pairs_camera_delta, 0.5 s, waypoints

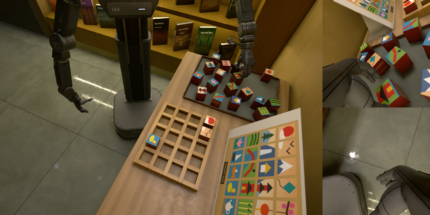R -492 -13 1289, 60 -1 80, -43 83 34, 81, tips 13 -10 103, 18 89 104, 3 90 105, -11 90 102, -24 88 86. L 410 -186 981, -4 59 81, -25 -79 56, 51, tips 12 -7 105, 20 -71 105, 5 -71 105, -8 -34 55, -18 -33 50. Base. Camera 1608, 4 -58 -81

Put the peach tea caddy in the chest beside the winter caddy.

R: position x=+0 y=+0 z=+0 rotation rx=+0.0 ry=+0.1 rz=+0.0 thumb thumb_x=+0 thumb_y=+0 thumb_z=+0 index index_x=+0 index_y=+0 index_z=+0 ring ring_x=+0 ring_y=+0 ring_z=+0 | L: position x=-2 y=+15 z=+18 rotation rx=+0.1 ry=+0.0 rz=+0.0 grip=+1 thumb thumb_x=+0 thumb_y=+1 thumb_z=+0 index index_x=+0 index_y=+1 index_z=+0 middle middle_x=+0 middle_y=+0 middle_z=+0 ring ring_x=+0 ring_y=+0 ring_z=+0 little little_x=+0 little_y=+0 little_z=+0 | base forward=+0 left=+0 turn_left=+0.0
